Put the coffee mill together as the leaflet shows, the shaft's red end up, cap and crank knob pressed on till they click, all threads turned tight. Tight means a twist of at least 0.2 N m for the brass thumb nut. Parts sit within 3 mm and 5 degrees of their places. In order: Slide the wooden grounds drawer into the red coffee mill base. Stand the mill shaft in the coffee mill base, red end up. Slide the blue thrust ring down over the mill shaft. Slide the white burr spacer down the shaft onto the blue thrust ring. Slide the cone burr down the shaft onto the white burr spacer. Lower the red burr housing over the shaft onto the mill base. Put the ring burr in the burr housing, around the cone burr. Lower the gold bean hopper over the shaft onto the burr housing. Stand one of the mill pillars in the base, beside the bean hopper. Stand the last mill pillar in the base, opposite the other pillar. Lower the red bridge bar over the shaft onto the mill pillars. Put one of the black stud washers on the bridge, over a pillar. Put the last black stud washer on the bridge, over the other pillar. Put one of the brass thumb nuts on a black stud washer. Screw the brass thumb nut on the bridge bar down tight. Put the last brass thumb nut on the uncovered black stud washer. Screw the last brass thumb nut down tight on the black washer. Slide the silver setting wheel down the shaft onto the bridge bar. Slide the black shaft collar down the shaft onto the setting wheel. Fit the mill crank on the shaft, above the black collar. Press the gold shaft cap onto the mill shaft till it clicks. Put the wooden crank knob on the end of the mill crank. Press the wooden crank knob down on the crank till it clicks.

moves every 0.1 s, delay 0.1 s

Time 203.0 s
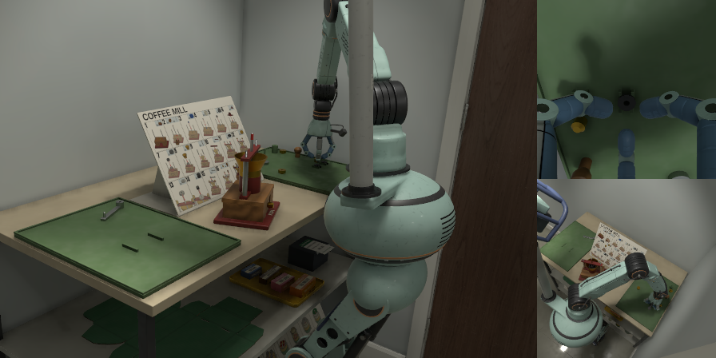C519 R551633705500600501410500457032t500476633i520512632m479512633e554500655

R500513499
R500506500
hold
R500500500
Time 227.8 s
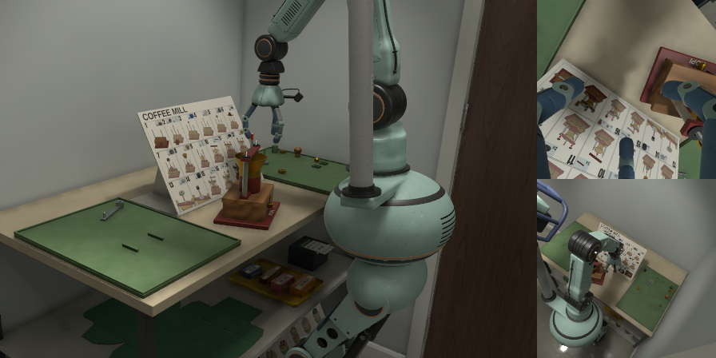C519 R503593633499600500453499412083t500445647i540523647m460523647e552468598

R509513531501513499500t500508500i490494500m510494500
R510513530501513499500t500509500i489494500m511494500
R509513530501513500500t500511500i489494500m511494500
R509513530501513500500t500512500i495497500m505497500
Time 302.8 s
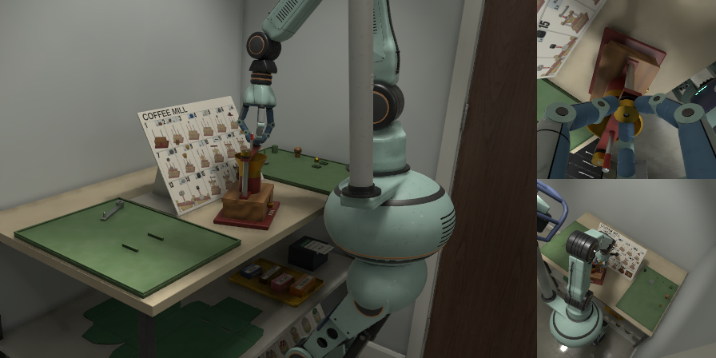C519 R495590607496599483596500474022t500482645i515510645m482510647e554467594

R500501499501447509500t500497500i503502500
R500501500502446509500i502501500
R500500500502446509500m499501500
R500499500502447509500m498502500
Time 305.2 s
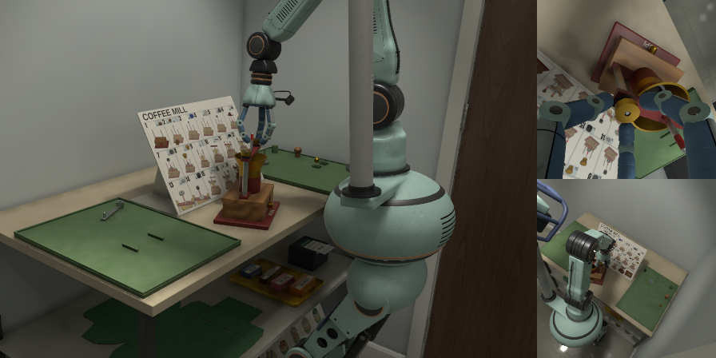C519 R495590607496598483498483402033t500476647i521512646m479512646e554467594

R500500500502446509500
R500500500502450509500
R500500500501470506500
R500500500500490502500
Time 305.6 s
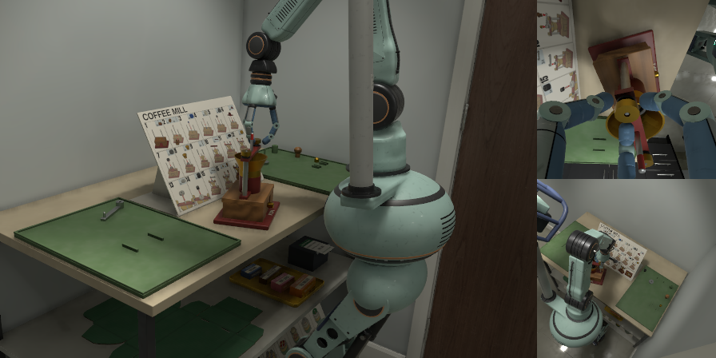C519 R495590607496598483568490427033t500476647i521512646m479512646e554467594

hold
hold
R500500500500502500500t500505500i496498500m504498500
R500500500500503499500
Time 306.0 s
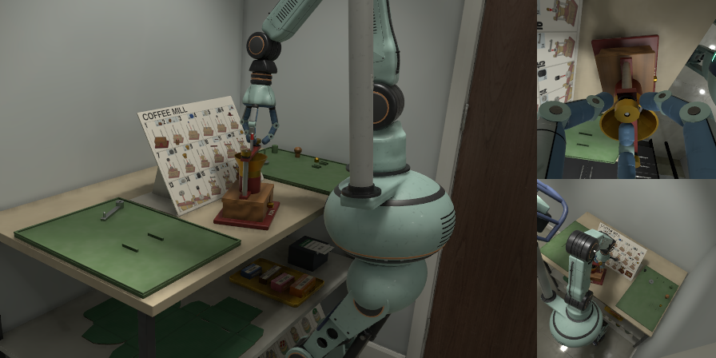C519 R495590607496598483570491429033t500476647i521512646m479512646e554467594

R500500500500504499500t500505500i496498500m504498500
R500500500500509499500t500505500i496497500m504498500
R500500500499526496500t500501500i496497500m504497500
R500500500498544492500t500502499i498499499m501499499
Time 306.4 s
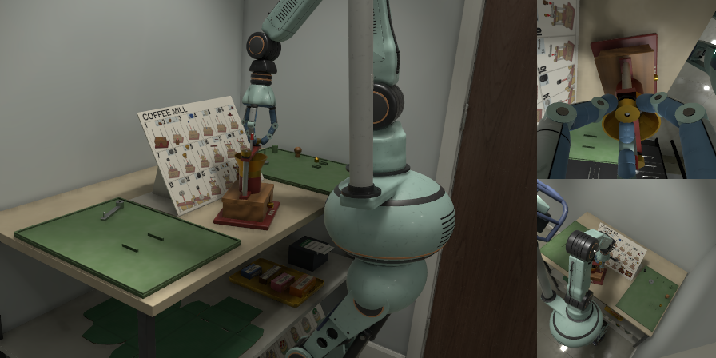C519 R495590607496598483560489420024t500481647i517510647m483511647e554467594

R500500500498551491500t500505498i493498497m505496497
R500500500498553491500t500508496i489497495m509494495
R500500499498554490500t500509496i487496494m510493495
R499500499498553490500
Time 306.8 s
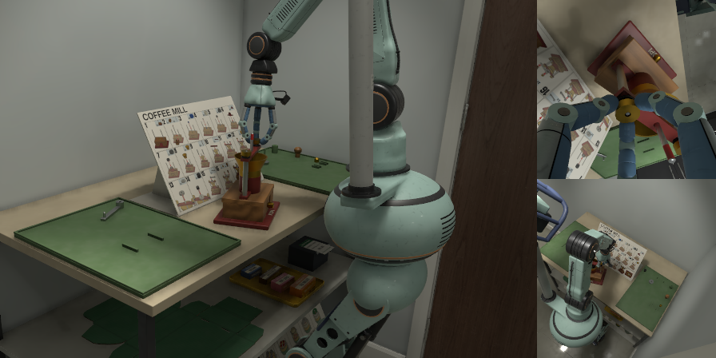C519 R496590607496598483485482403022t500482646i517508647m484510646e554467594

R499500500498554491500
R499500500498553491500i487497494
R499500500498553491500m508493496
R499500500498553491500
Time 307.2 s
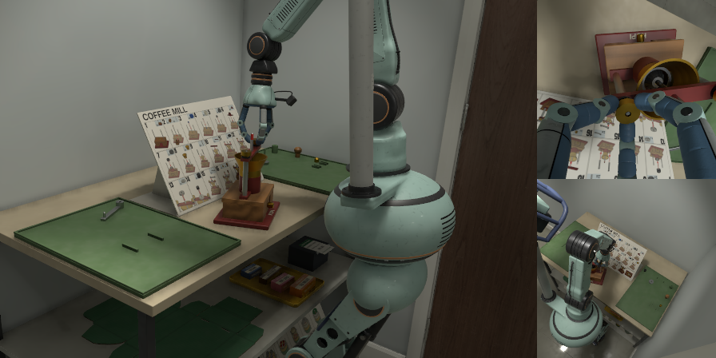C519 R496590607496598483417487445021t500482646i517508647m485510646e554467594

R499500500498554491500
R499500500498553491500
R499499500498553491500i486498494
R499499500498553491500
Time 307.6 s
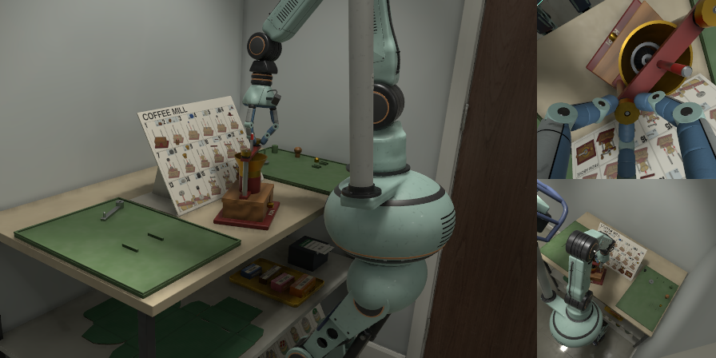C519 R496590607496599484406501533021t500482647i517508647m484509645e554467594

R499500501497553491500
R500500501497553491500
R500500501498554490500
R500500500498553491500
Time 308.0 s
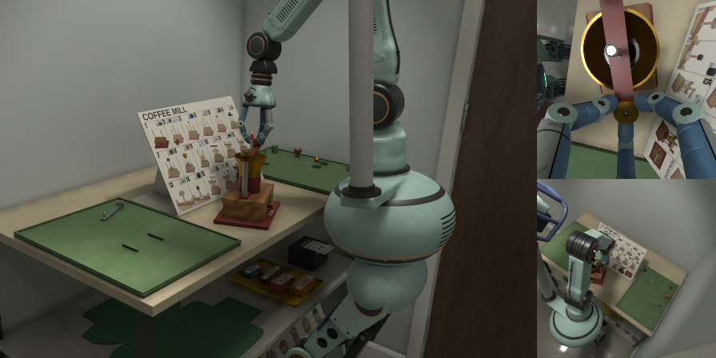C519 R495590607496598483451513586021t500481647i516508646m484508645e554467594

R500500500498554491500i488499495m508495497
R500500501498553491500
R500500500498553491500
R501500500498553491500i490499496m510495496
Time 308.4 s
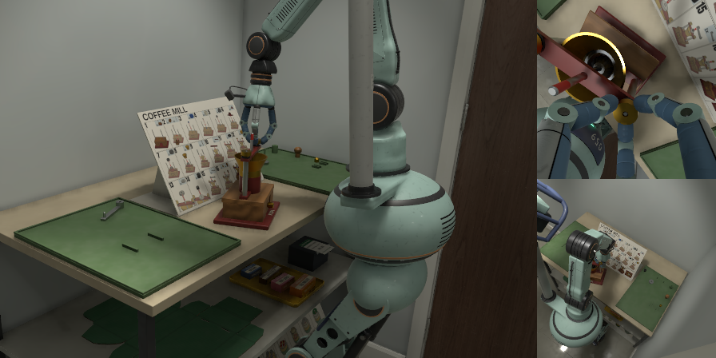C519 R495590607496599484531517594021t500481647i515508645m482509646e554467594

R501500500498554491500
R501500500497554491500
R501500500497553491500m511494494
R501500499498553490500
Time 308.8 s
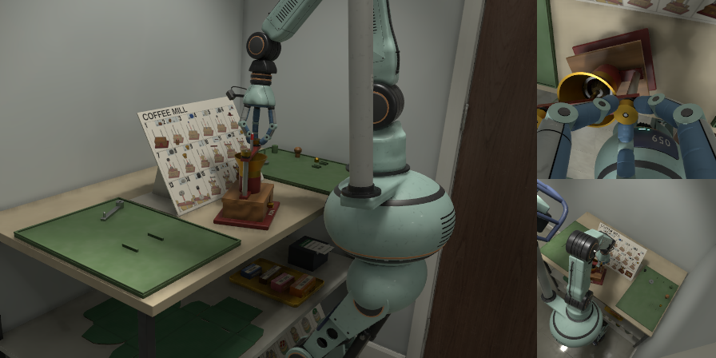C519 R495590607495598483591511539021t500482646i515509645m482509647e554467594

R501500499498553490500
R501500499498549491500
R501500499499530495500
R500500499499510498500
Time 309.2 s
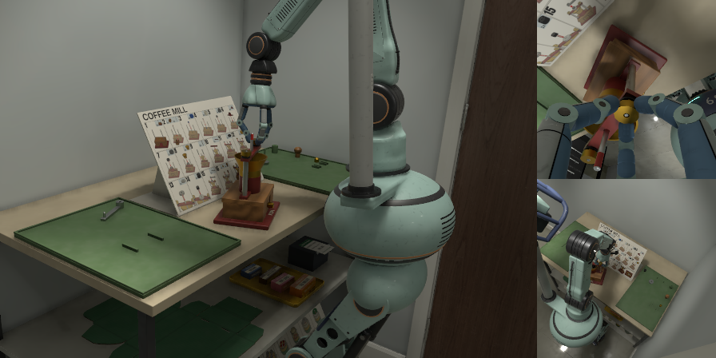C519 R495590607496599483594498467021t500483646i515509645m482510647e554467594

hold
R500500499500500500500t500507497m512493493
hold
hold
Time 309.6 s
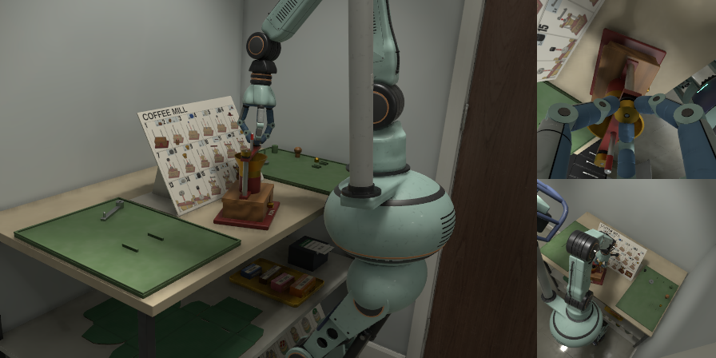C519 R495590607496599483593498463021t500483646i515509645m482510647e554467594

R500500499500496500500t500505498i492498497m509494495
R500500499500490501500t500502499i497499499m503498498
R500500499500473505500t500499500i501500500m499501500
R501500499501456508500t500497500i503501500m498502500
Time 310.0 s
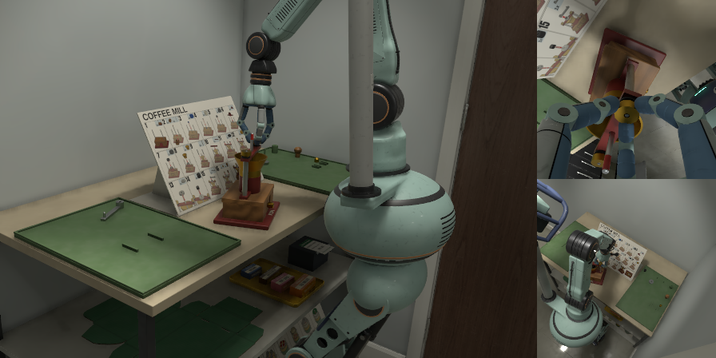C519 R495590607496599483597499475022t500483646i515510645m481510647e554467594

R501501499502448509500t500496500i504502500m497502500
R500501499502445509500
R500500500501446509500t500498500i501501500
R500499500501447509500t500498501i501500501
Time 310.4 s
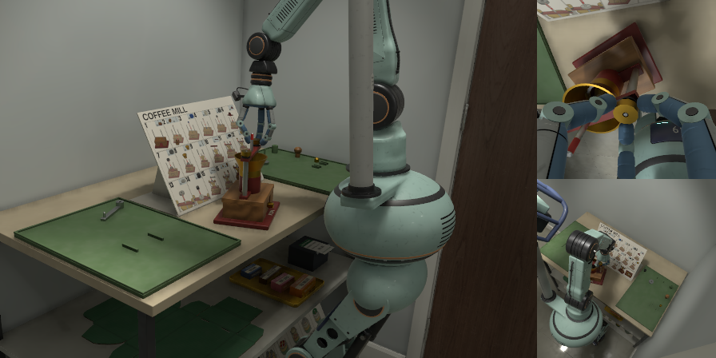C519 R495591607496599483585512551030t500478646i519512646m479512647e553467594

R500500500502447509500i502500501
R500500500502447509500t500498501
R500500500501447509500t500499500
R500500500501447510500m501500500
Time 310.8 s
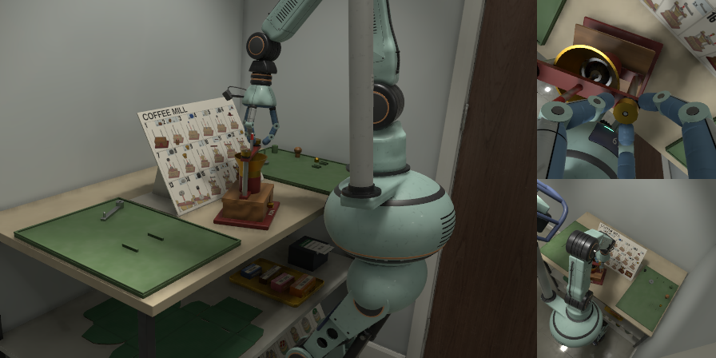C519 R495590607496599483519517597032t500476647i520512646m478512647e553467594

R500500500502447510500
R500500500502447509500
R500500500502447509500
R500500500502446509500
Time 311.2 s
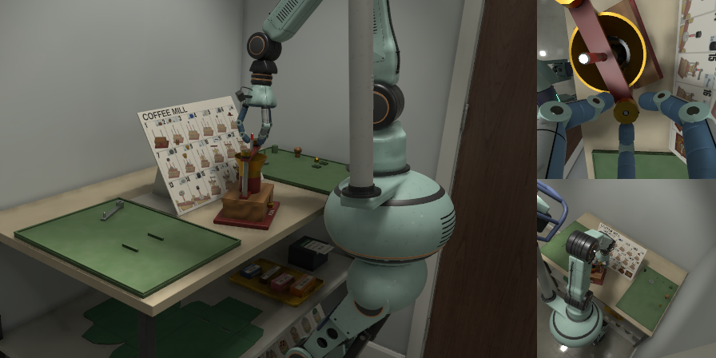C519 R495590607496598483441511580032t500476647i520512646m479512647e554467594

R500500500502447509500
R500500500502447509500
R500500500502447509500
R500500500502446509500
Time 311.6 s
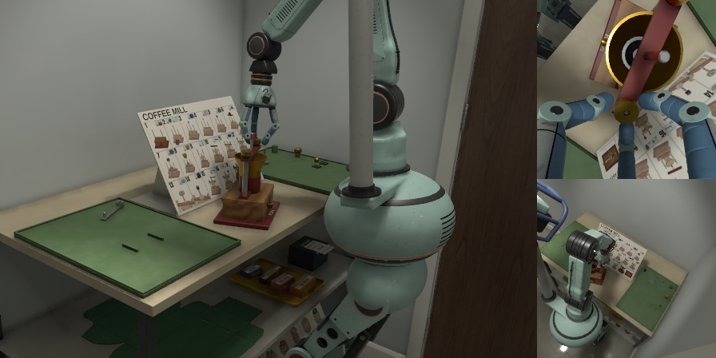C519 R495590607496598483400496502032t500476647i520512646m479512647e554467594

R500500500502446509500
R500500500501447509500
R500500500501446509500
R500500500502446509500
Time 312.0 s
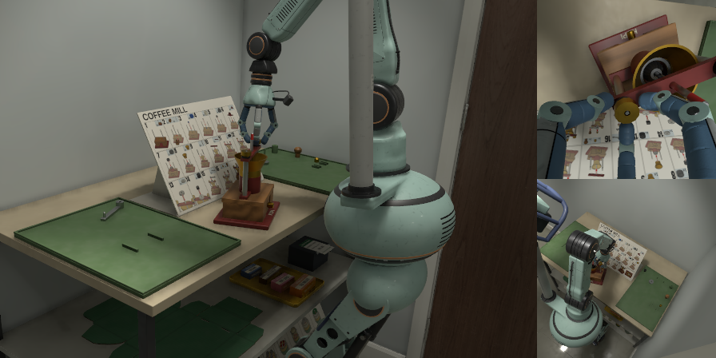C519 R495590607496598482425486436032t500476647i520512646m479512647e553467594

R500500500502446510500
R500500500502447510500
R500500500502447509500
R500500500502446509500
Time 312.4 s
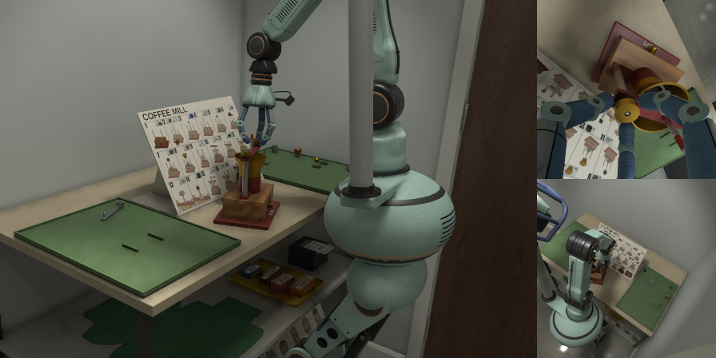C519 R495590607496598483498483402032t500476647i520512646m479512647e554467594

R500500500502447509500
R500500500502451509500
R500500500501469506500
hold
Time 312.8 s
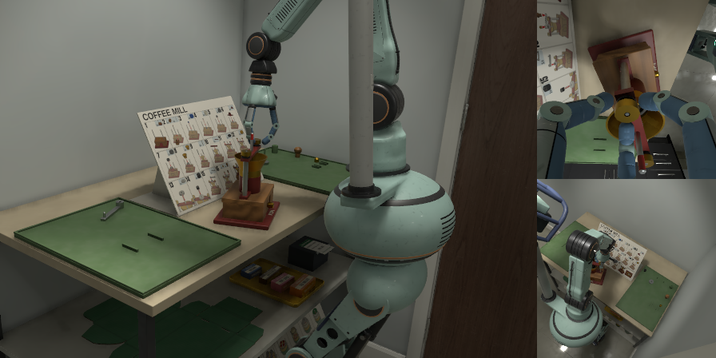C519 R495590607496598483568490427032t500476647i520512646m479512647e554467594

R500500500500499500500
hold
Rt500505500i496498500m505497500
R500500500500502500500
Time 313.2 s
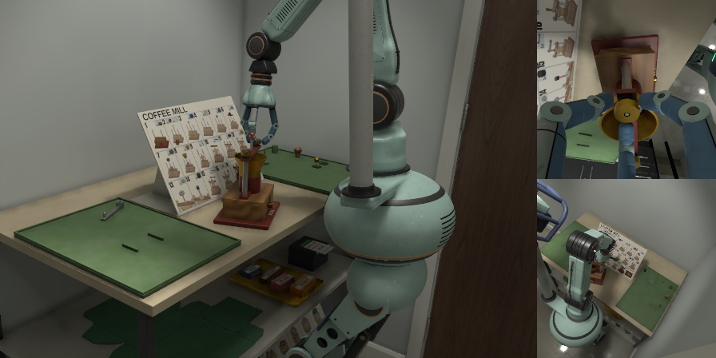C519 R495590607496598483570490429031t500477647i520511646m480512647e554467594

R500500500500503500500t500505500i496498500m505497500
R500500500500504499500t500505500i496498500m505497500
R500500500500509498500t500502499i498499499m503498498
R500500500499526495500t500505497i494497497m507496496
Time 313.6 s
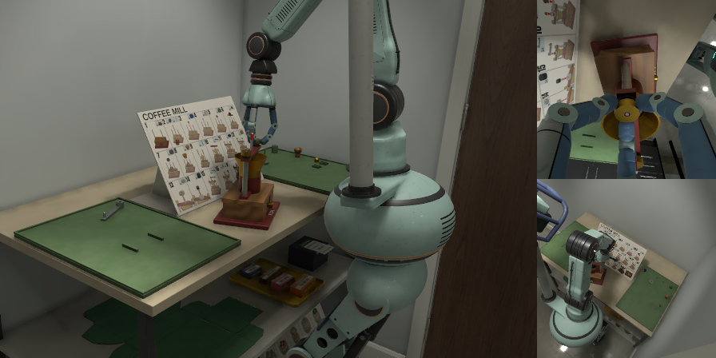C519 R495590607496598483564489424023t500481647i517510647m483510648e554467594

R500501500498544493500t500508496i490495495m510493494
R500500500498552491500t500509496i488494494m511493494
R500500500498553490500
R500500500498552491500
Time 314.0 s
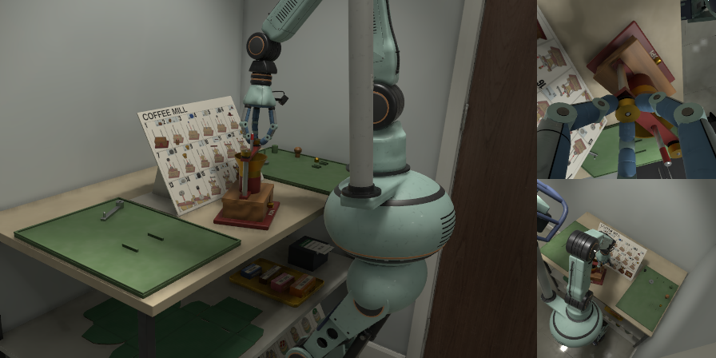C519 R495591607496598483495483402021t500482646i517509646m485510646e553467594

R500499500498553491500i488495494
R500500499498554491500m509493495
R500500499498553491500
R500500500498553490500
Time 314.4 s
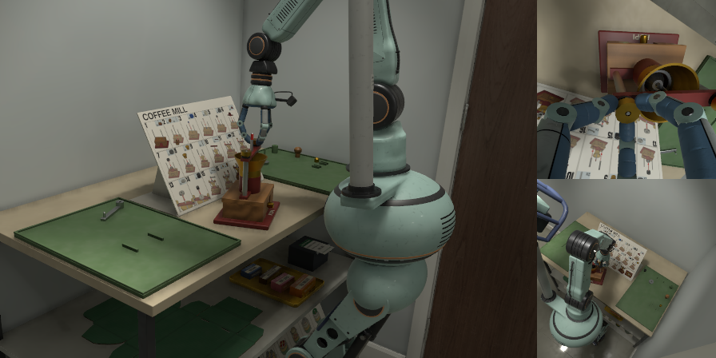C519 R495591607496598483423486438021t500481646i517509647m485509646e554467594

R500500500498553490500
R500500499498553491500
R500500499498554491500i487496494m508494497
R500500499497554491500
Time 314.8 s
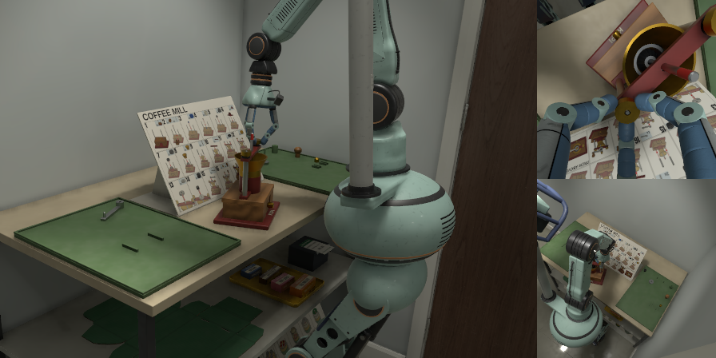C519 R496591607496599484401498514021t500481647i517509646m485508645e554467594

R499500499497553491500
R499500500498553491500
R499500500498554491500
R499500500498554491500t500510496i489495495m510497497
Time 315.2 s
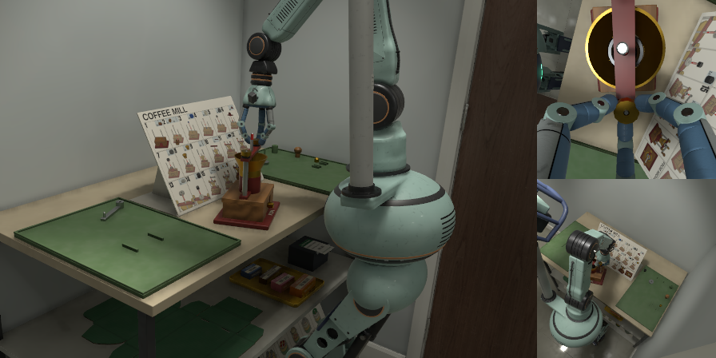C519 R496591607496599483443511581021t500481647i516509646m484507646e554467594

R499500500498553491500
R499500500498553491500
R499500500498553491500
R499500500498554491500
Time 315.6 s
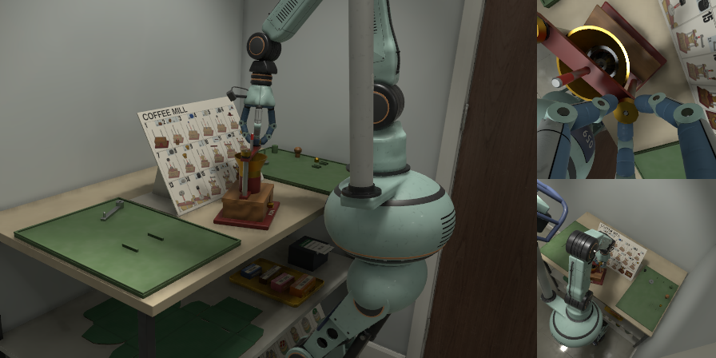C519 R496591607496599484522517596021t500481647i516509646m484508647e554467594

R500500501498553491500
R500500501498554491500i491494496m512496495
R500501500498554491500
R500501500498553491500
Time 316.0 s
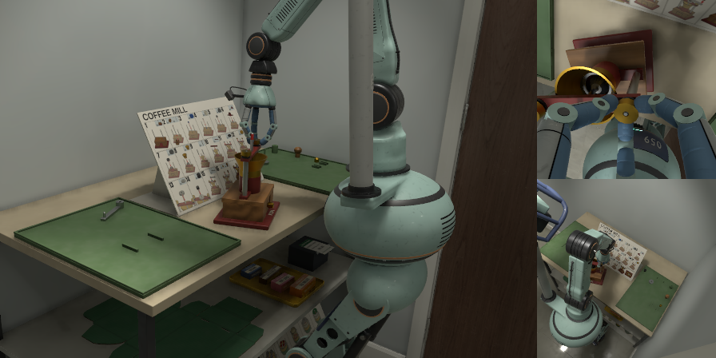C519 R495591607496599484587511548021t500481647i516509645m484509647e554467594

R500500500498553491500
R500500500498553491500
R500501500498549492500i490496496m511493494
R500501500498531495500t500508496i489498496m510490493
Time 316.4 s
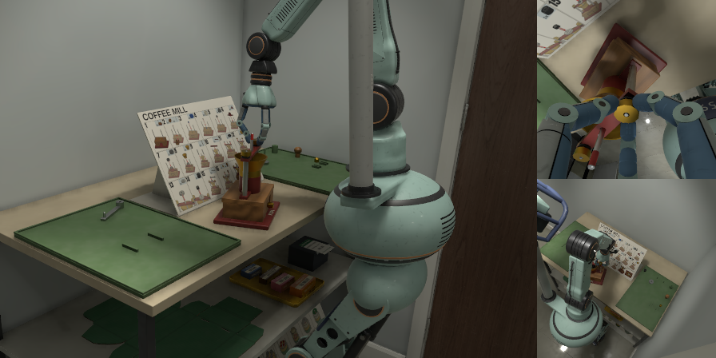C519 R495591607496599483594499467021t500483646i516507645m485512647e554467594

R500500500499510498500
Ri489499496
Rt500506497i491500497m509491494
R500500499t500503499i495501499m506494497
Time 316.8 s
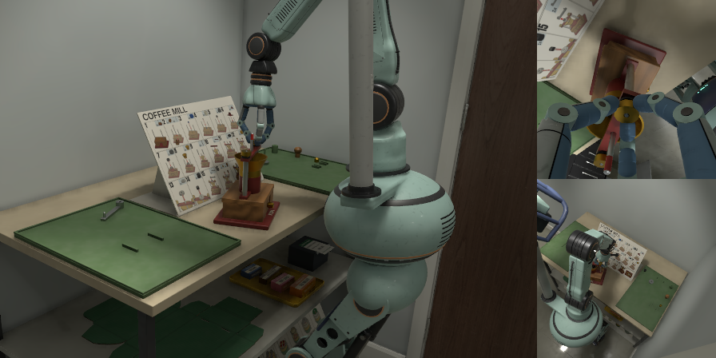C519 R495591607496598483593498464021t500483646i516508645m483511647e553467594

R500500499500497500500t500501500i498500500m502498499
R500500499500491501500t500499500i501500500m499501500
R500501499500474505500t500497500i503501500m498502500
R500501499501457508500t500496500i504502500m497503500
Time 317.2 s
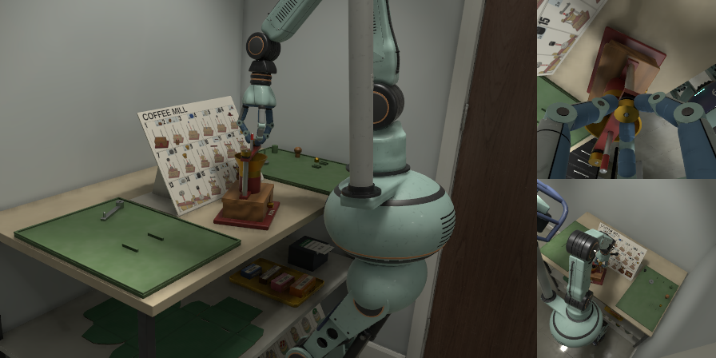C519 R495591607496598483598501482025t500480646i518509646m482511648e553467594

R500500500502448509500
R500500500502447509500
R500500500502447509500t500499500m498501499
R500500500502447509500t500499500i500501500m499499499
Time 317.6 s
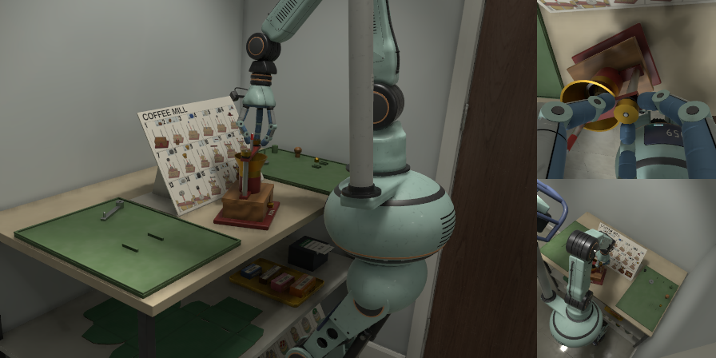C519 R495591607496599483580513558031t500477646i520510646m479514648e553467594

R500500500501448509500t500499500i501501500
R500500500501448509500t500499500
R500500501502447510500t500499500i501501501
R500500500502447510500
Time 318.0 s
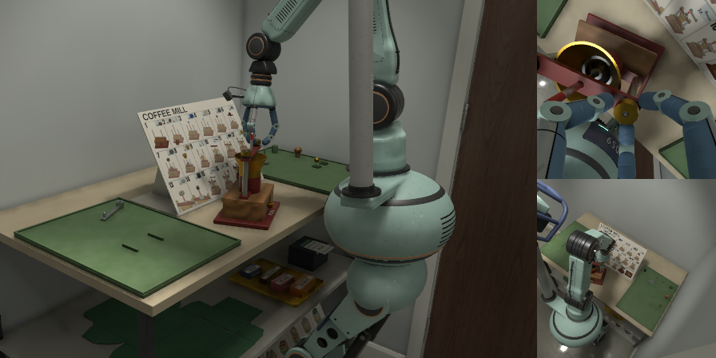C519 R495591607496598483511517598033t500476646i521511646m479513647e554467594

R500500500502447509500
R500500500502446509500
R500500500502447509500
R500500500502447509500
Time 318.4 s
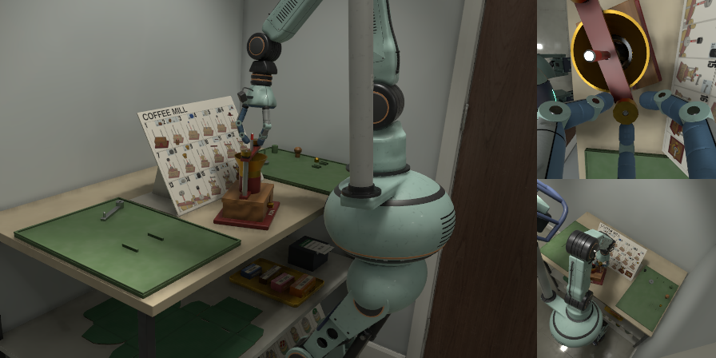C519 R495591607496598483435510576033t500476646i522512647m479513647e554467594

R500500500502447509500
R500500500502447509500
R500500500502447509500
R500500500502447509500
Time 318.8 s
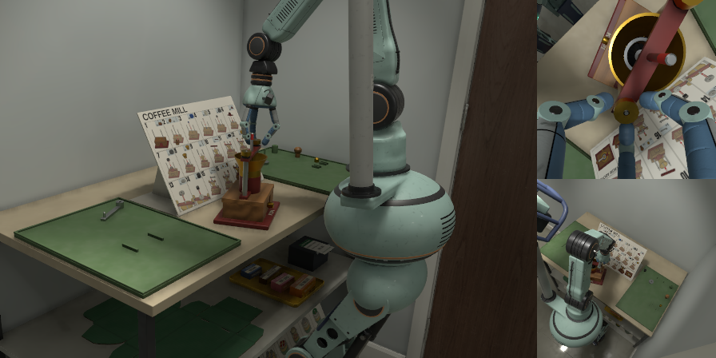C519 R495591607495598483400496505033t500476646i522512647m479513647e554467594

R500500500502447508500
R500500500502447509500
R500500500501448509500
R500500500502447509500
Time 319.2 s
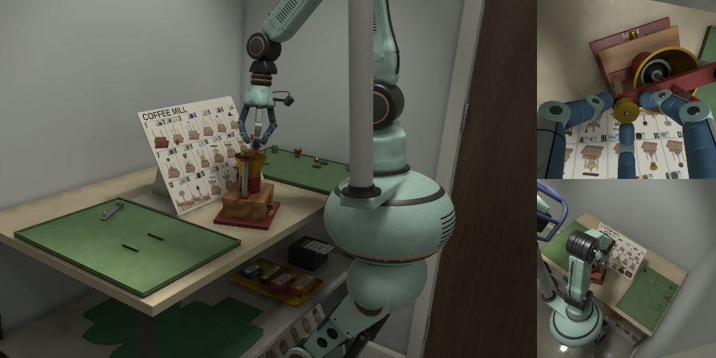C519 R495591607496598483429485431033t500476646i522512647m479513647e553467594

R500500500502447509500
R500500500502447509500
R500500500502447509500
R500500500502447509500
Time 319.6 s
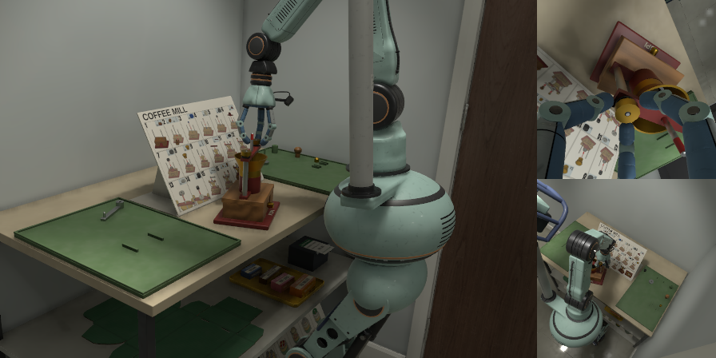C519 R495591607496598483502483401033t500476646i522512647m479513647e553467594

R500500500502447509500
R500500500501451509500
R500500500501469506500
hold
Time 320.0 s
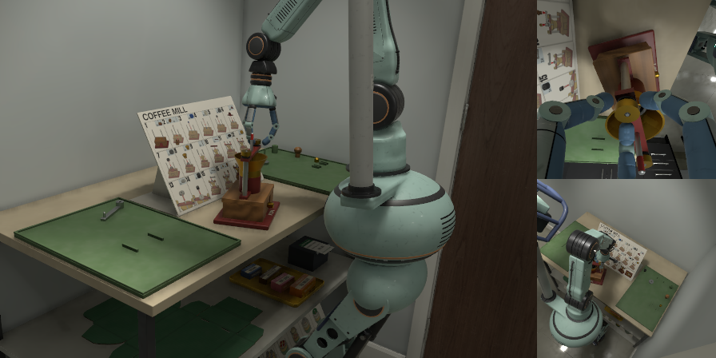C519 R495591607496598483565489424033t500476646i522512647m479513647e553467594

hold
R500500500500500500500
hold
Rt500505500i495498500m505497500
R500500500500502500500
R500500500500503499500t500505500i495497500m505497500
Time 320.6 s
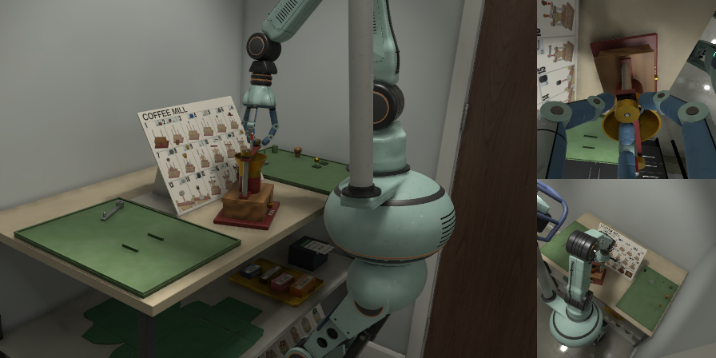C519 R495591607496598483565490425027t500479646i519511647m482511647e553467594

R500500500500504499500t500505500i495497499m505497499
R500500500499508499500t500500501i497498499m501499499
R500500500499525496500t500508496i489494494m511493494
R500500500499541492500t500514493i480490489m519489489
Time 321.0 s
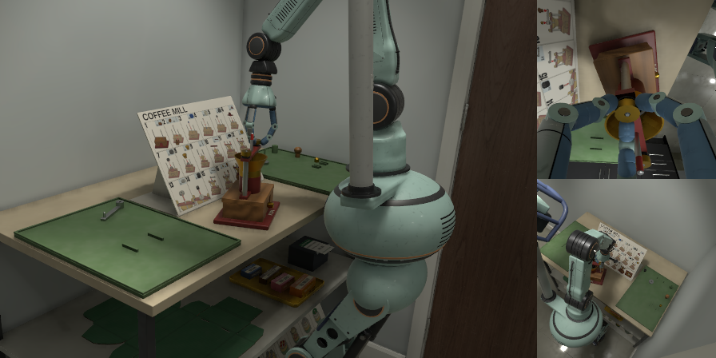C519 R495591607496598483549487414023t500481647i517509647m483510647e553467594

R500500500498548491500t500517491i477489487m522487487
R500500500498550492500t500518490i475487484m523486485
R501499500498551491500t500520489i473486482m524486484
R500499499498550491500t500520489i471485480m525485483
